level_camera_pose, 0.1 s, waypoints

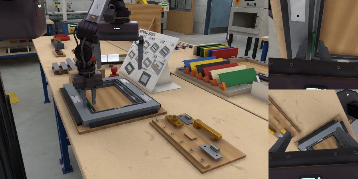R -44 185 657, 0 100 0, -100 0 8, 110. L -184 400 857, 0 100 0, 90 0 43, 26. Base. Camera 452, 0 37 93, 100 0 0
R489546414500600500400500508110 L454600464500600500590500543026 B500500500

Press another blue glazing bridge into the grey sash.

R489546414499600501400499508110 L454596464500600500590500543026
